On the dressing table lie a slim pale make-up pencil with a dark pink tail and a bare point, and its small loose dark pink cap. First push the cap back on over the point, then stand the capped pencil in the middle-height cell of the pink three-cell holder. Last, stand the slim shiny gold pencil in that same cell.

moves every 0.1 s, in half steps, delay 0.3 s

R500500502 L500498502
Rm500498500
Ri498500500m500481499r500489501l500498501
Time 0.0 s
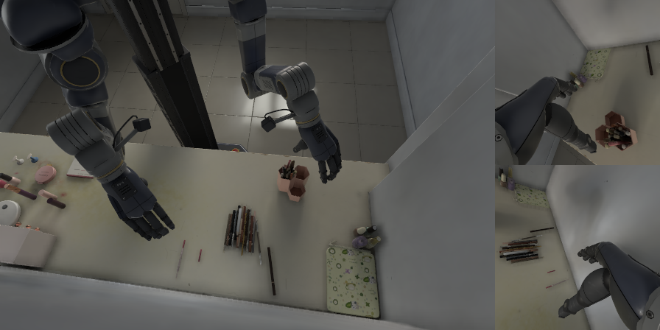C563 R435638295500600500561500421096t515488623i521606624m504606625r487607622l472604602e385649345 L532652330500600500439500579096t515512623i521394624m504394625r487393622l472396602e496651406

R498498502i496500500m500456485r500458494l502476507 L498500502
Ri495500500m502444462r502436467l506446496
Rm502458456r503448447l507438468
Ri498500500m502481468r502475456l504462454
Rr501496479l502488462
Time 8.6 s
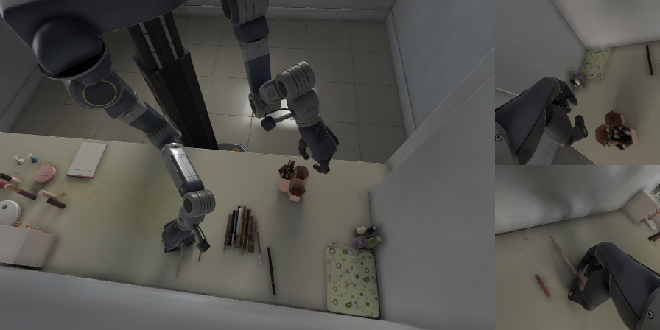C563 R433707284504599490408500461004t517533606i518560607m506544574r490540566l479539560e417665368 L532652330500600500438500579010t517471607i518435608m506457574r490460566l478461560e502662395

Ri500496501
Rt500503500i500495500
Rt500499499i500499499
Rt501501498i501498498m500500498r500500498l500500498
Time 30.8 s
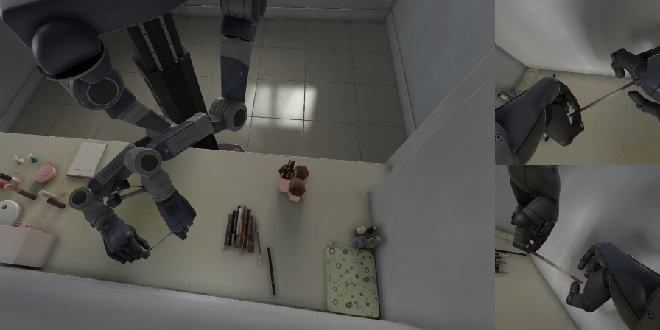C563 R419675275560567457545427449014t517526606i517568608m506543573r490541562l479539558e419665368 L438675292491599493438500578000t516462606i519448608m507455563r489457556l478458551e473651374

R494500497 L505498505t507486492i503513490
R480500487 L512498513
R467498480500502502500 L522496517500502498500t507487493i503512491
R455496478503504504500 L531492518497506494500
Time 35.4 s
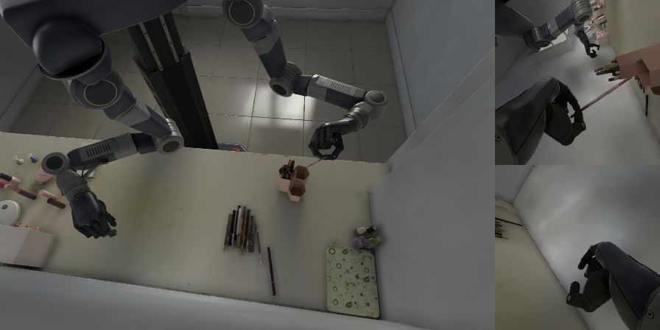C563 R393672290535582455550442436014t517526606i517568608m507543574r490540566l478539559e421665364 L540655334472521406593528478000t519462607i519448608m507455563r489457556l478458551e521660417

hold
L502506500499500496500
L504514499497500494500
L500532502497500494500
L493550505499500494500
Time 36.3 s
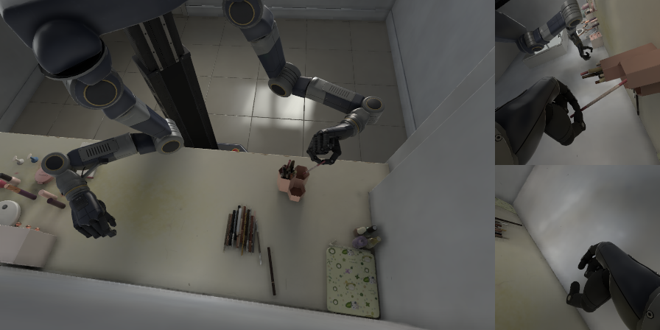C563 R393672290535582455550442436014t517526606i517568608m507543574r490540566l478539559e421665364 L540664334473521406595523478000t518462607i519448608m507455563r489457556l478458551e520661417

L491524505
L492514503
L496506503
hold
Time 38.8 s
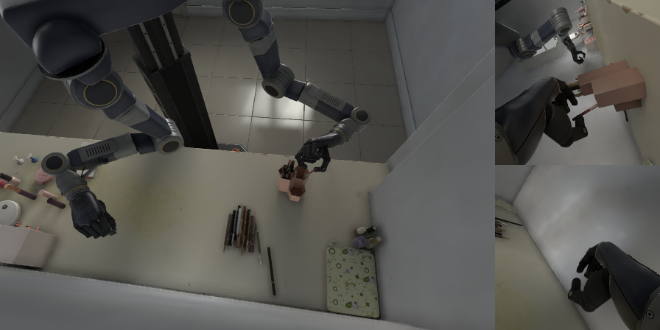C563 R393672290535582455550442436003t518533606i518560607m507543574r490540566l479539559e421665364 L536676335473521406595523478010t517471607i518435608m507456571r490460563l478460555e514663418

R579516485512478511500 L501450504501494504500r500500502e497502508
R591518484513476510500 L507454507504486514500l501500502
R593518483513476510500 L510466513507476523500
R595516483512476511500 L515472520508468527500
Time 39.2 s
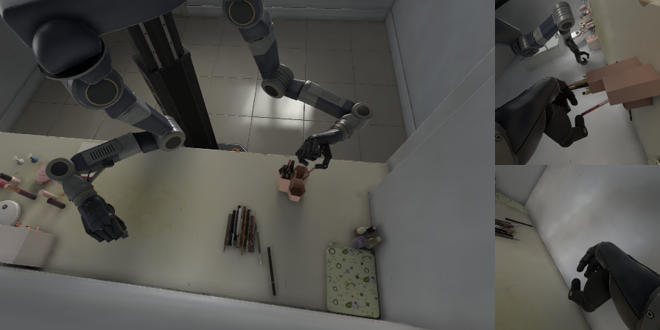C563 R402675288535586463559449438005t517532607i518561608m507543574r490540566l479539560e421665367 L536670336474521406595524479010t517471607i518435608m507456574r490460565l478460558e514663418

R597516483512478513500 L519472524510464531500
R597516483512478513500 L526470529510464533500l500501500
R595516483510478511500 L531466534510464531500
R595516483510478511500 L536464540510464531500
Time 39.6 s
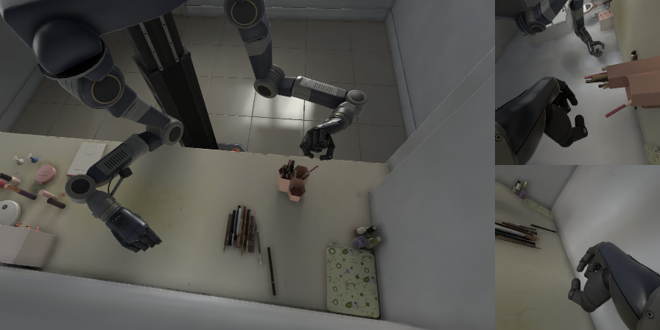C563 R423679285533592478574461446005t517532607i518561607m507543574r490540566l479539560e419664371 L540662339490523403591541500010t517471607i518435608m507456574r490460566l479460559e507665421

R595516483510478511500 L540460543510464531500
R592516481510478513500 L543458549510464531500
R592516481510478513500 L545456552510464531500
R593518483512478515500 L550454554508464531500
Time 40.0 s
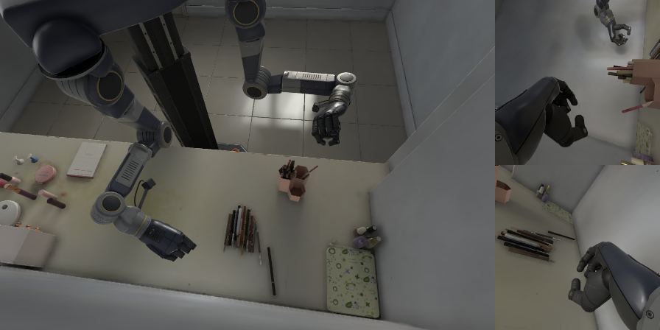C563 R445683282526596491586473457005t517532607i518561607m507543574r490540566l479539560e410666367 L548655347510531405574561528010t517471607i518435608m507456574r490460566l478461559e496667421

R593522483512476517500 L552452556508464531500
R584528483512474517500 L554450557510464531500
R575530484512476517500 L556448559510464531500
R551524489508482513500 L557448561510464531500
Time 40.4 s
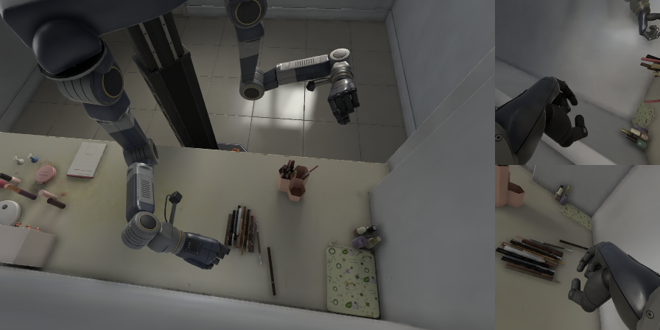C563 R466688279515599504595487472005t517532607i518561607m507543574r490540566l479539560e402667349 L560646359526543413547573550010t517471607i518435608m507456574r490460566l478461559e491667420

R527518494505490505500 L557448561510464533500
R512510498502496502500 L555446561510464533500
L555446563510464531500e565484532
L555448561510464531500
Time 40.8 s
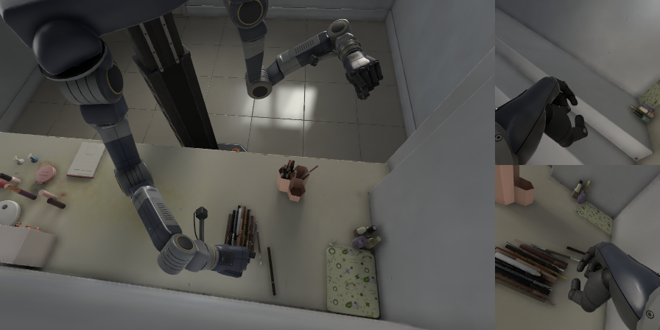C563 R479694276502599513599500487005t517532607i518561608m507543574r490540566l479539560e403662327 L573635372536557426512575565010t517471607i518435608m507456574r490460566l478461559e497667422

L554450559510464531500
L556448559510468527500
L554448559507472525500
L543458547507478519500
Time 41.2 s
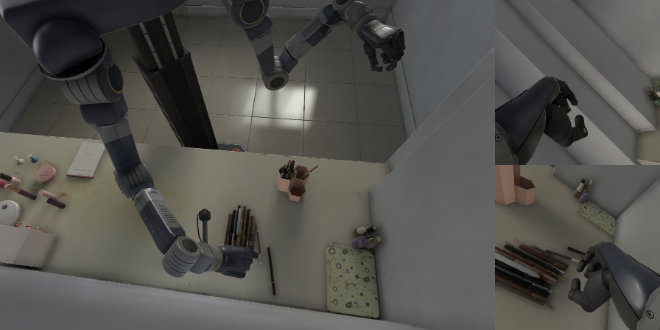C563 R480695276501599514599500488005t517532607i518561607m507543574r490540566l479539560e404661325 L584626385539570440480570569010t517471607i518435608m507456574r490460566l478461559e511663428

L529470532504484512500
L512482517503492506500
hold
hold
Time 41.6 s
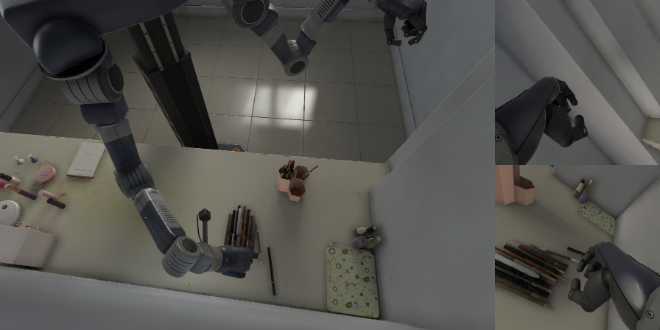C563 R480695276501599513599500488005t517532607i518561608m507543574r490540566l479539560e404661325 L596615398535581454452558565010t517471607i518435608m507456574r490460566l478461559e527654436

L496500501
hold
hold
hold
hold
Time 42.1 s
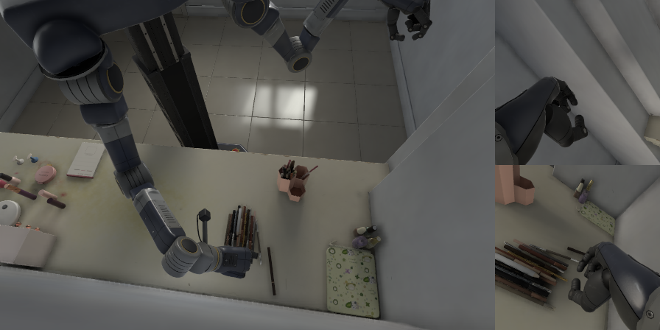C563 R480695276501599514599500488005t517532607i518561608m507543574r490540566l479539560e404661325 L597614400535582455449557565010t517471607i518435608m507456574r490460566l478461559e530652437

hold
R498514500
R498528500
R498540500
R498544500
R498538500
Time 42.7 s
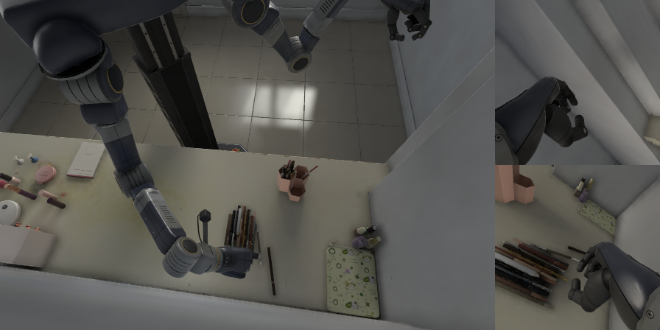C563 R480697276501599513599500488005t517532607i518561607m507543574r490540566l479539560e404662325 L597614400535582455450557565010t517471607i518435608m507456574r490460566l478461559e530652437

R498524500
R499512504
R499504508
R500502512
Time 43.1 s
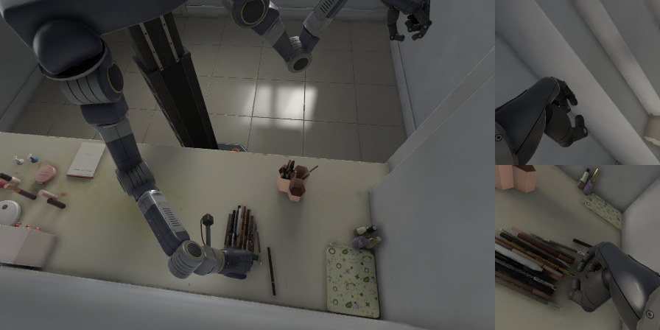C563 R480706276501599514599500488005t517532607i518561608m507543574r490540566l479539560e404662327 L597614400535582455450557565010t517471607i518435608m507456574r490460566l478461559e530652437

R500502512
R499502508
R498504502
hold
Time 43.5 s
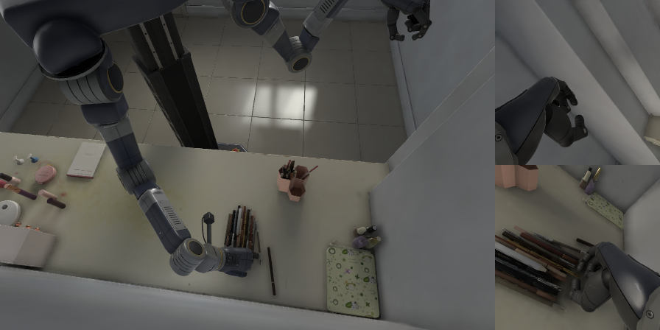C563 R481707277501599513599500488005t517533606i518561607m507543574r490540566l479539560e404663329 L597614400535582455450557565010t517471607i518435608m507456574r490460566l478461559e530652437

Rt500505500i500496500
hold
Ri500496500
Ri500496501
Ri500496501
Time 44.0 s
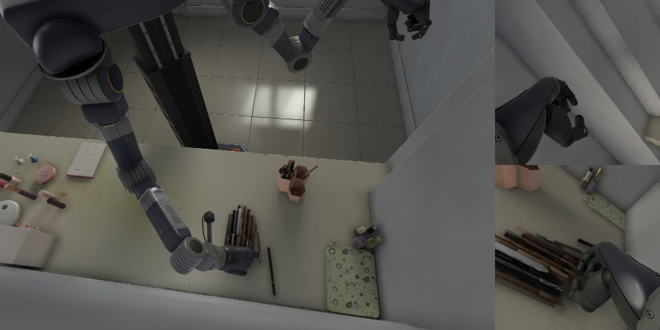C563 R481707278501599513599500488003t517533606i518561607m507543574r490540566l479539560e404663329 L597614400535582455450557565010t517471607i518435608m507456574r490460566l478461559e530652437

Rt500496501i500496501
Ri500496500
Rt500500499i500499499r500500499
Rt501504498i501498498m500500497r500500497l500500498
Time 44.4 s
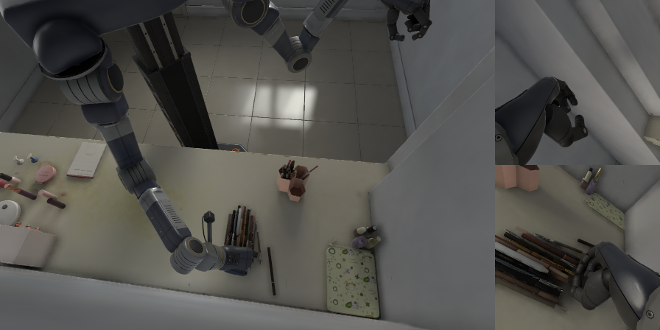C563 R481707278502599513599500488000t517538606i519556607m507543574r490540566l479539560e404663329 L597614400535582455450557565010t517471607i518435608m507456574r490460566l478461559e530652437

Rl501500497
R498498500i500498499m500500497r500500497
R498490502t500502500m500500497r500500497l501501497
R498484500m500500497r500500497
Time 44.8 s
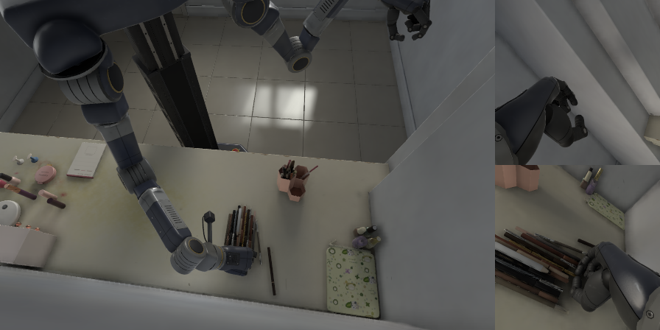C563 R481707278501599513599500488000t517537605i519553607m507543574r490540565l479539559e404663329 L597614400535582455450557565010t517471607i518435608m507456574r490460566l478461559e530652437

R498482500m500500497r500500497l500500498
R498478500t500503499i500497499m500500497r500500497l500500498
R498476500m500500497r500501498l500500498
R498472500l500501498
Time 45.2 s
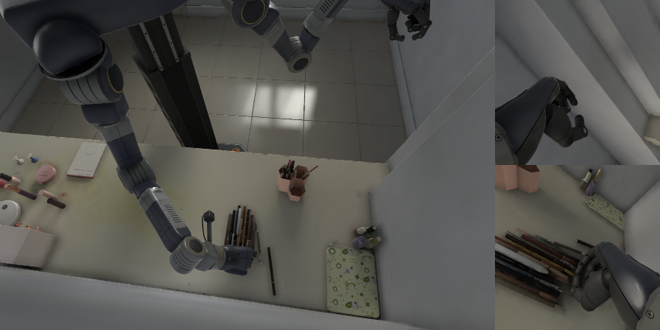C563 R481706278501599514599500488000t518538605i519553607m507543569r490540561l479540556e404663329 L597614400535582455450557565010t517471607i518435608m507456574r490460566l478461559e530652437

R498468500m500501498r499501499
R498462500r499501499l500501499
R498458500i501497498
R498466502
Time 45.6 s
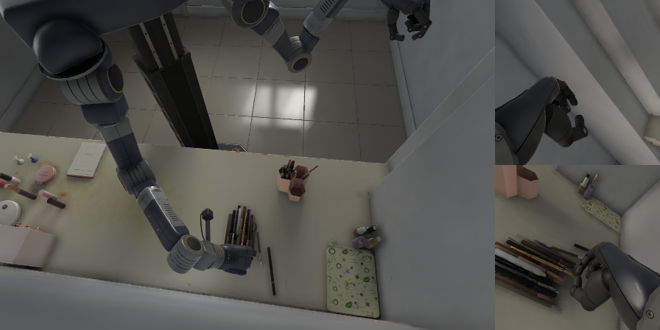C563 R481701278501599513599500488000t517538606i519553607m507543566r491541559l479540553e404663328 L597614400535582455450557565010t517471607i518435608m507456574r490460566l478461559e530652437

R498482502
R498496500
hold
hold
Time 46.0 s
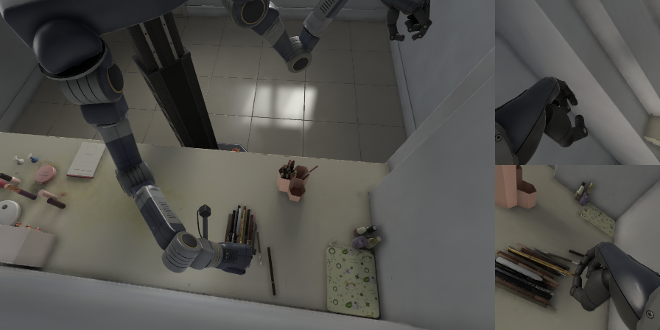C563 R481692278501599513599500488000t517538606i519553607m507544565r490542558l478541552e404662326 L597614400535582455450557565010t517471607i518435608m507456574r490460566l478461559e530652437

hold
hold
hold
Rt500502499i500498499r500501500
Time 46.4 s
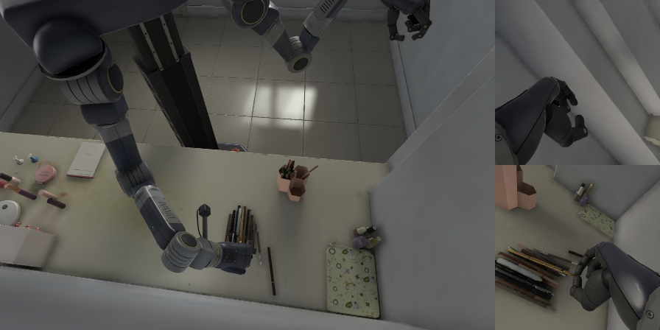C563 R481692278501599513599500488000t517538606i520553607m507544565r490542558l478541552e404662326 L597614400535582455450557565010t517471607i518435608m507456574r490460566l478461559e530652437

Rt500502500m500500501r500500501l500500501
Rm500500502
Rr500500502l500499502
Rm500500502
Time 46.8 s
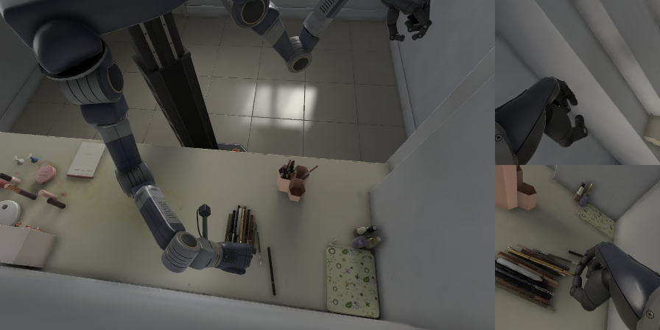C563 R481692278501599513599500488000t517538606i520553607m507544565r490542558l478541552e404662326 L597614400535582455450557565010t517471607i518435608m507456574r490460566l478461559e530652437

hold
hold
hold
hold
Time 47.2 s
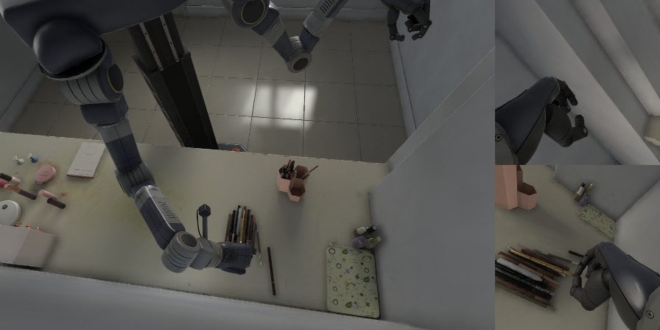C563 R481692278501599513599500488000t517538606i519553607m507544567r490542560l478540554e404662326 L597614400535582455450557565010t517471607i518435608m507456574r490460566l478461559e530652437

hold
hold
hold
R501484506494498501500
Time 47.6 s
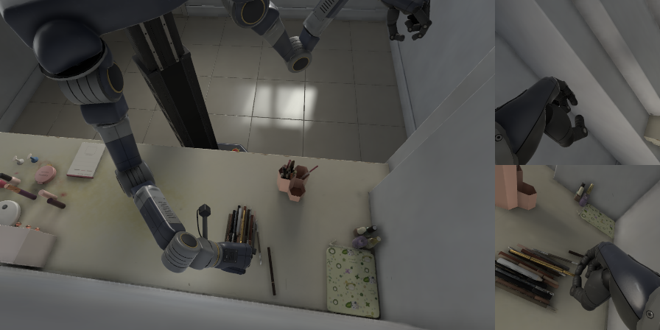C563 R481692278501599513599500488000t517538606i519553607m507544568r490542560l478540554e404662326 L597614400535582455450557565010t517471607i518435608m507456574r490460566l478461559e530652437

R506468511484496502500t500502499i500497499l501500500
R515452520472494502500t501503498m500500499r500500499
R522438529462492503500l501501499
R533434538458490506500t501504498i501496498m500500498r500500498
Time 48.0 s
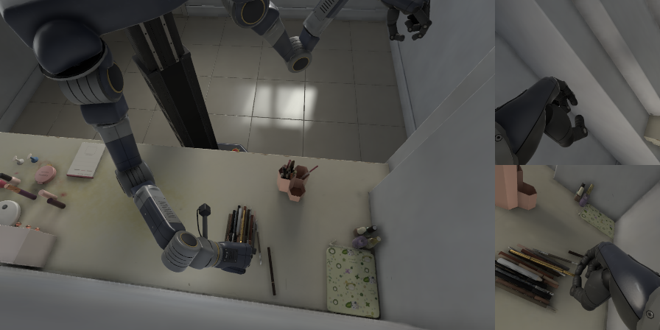C563 R481692278501599513599500488000t517538606i519553607m507544568r490542560l478540554e404662326 L597614400535582455450557565010t517471607i518435608m507456574r490460566l478461559e530652437

R542436541459492508500t501505498m500500498l500501498
R550436540458494506500i501495497m500500497r500501498
R558436541460494505500m500501498r500501498l500501498
R564438540462494505500t500504498i500496498e545474447
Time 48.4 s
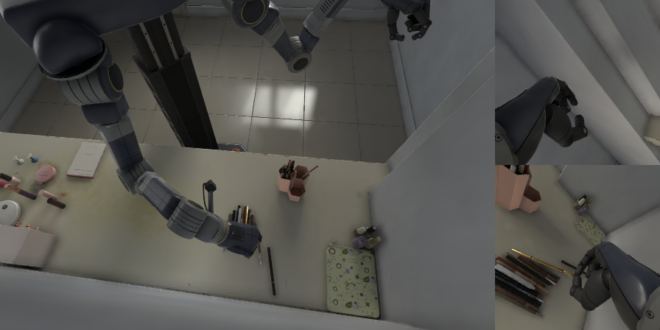C563 R486678283499599485600501494000t518538606i519553608m507544566r490542559l479541554e405663328 L597614400535582455450557565010t517471607i518435608m507456574r490460566l478461559e530652437

R566440538462496505500
R568442539464498505500m500500501r500500501l500499501
R570444541465498507500
R571448545465498509500
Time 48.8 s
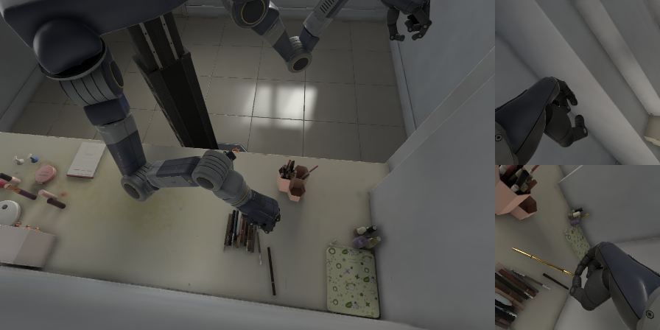C563 R499664291496590456600504498000t518538606i519553608m507545564r490543557l478542551e413659321 L597614400535582455450557565010t517471607i518435608m507456574r490460566l478461559e530652437

R569452549465498507500
R566458556463498507500
R565464560461500509500
R560474569461500511500t501505497i501495497r500500499
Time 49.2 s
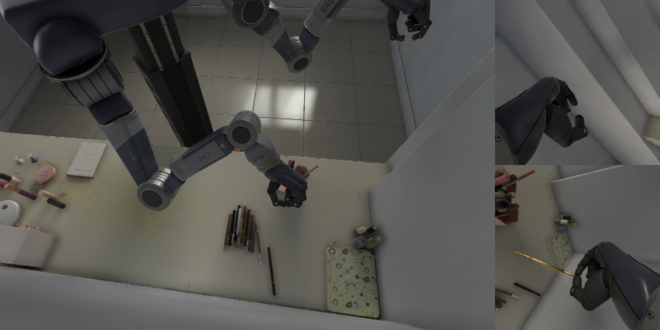C563 R515651299492574433600509498000t517538606i519553608m507545564r490543558l478541552e431650312 L597614400535582455450557565010t517471607i518435608m507456574r490460566l478461559e530652437

R555484577461500511500t501504498i501496498e585452543
R547496582459500512500t501505497i501495497m500500499l501501499e576458556
R538508588459500514500t501504498i501496498e564468572
R526520591460498516500i501496497
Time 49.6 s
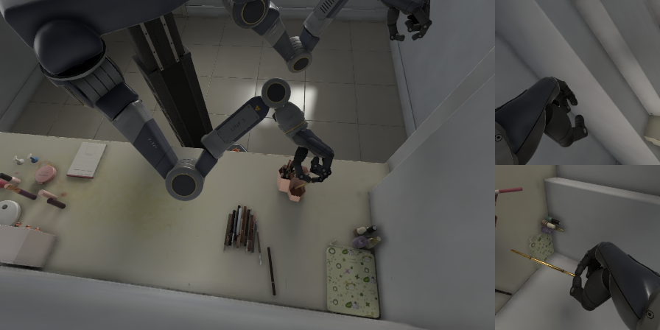C563 R528643310488553416599514495000t517538606i519553608m507545564r490543558l478541552e452639317 L597614400535582455450557565010t517471607i518435608m507456574r490460566l478461559e530652438

R518528588461498513500t500504498m500500501
R510536577467500510500i500496498l500499501
R504538562475500509500r500500501
R500532542485500506500
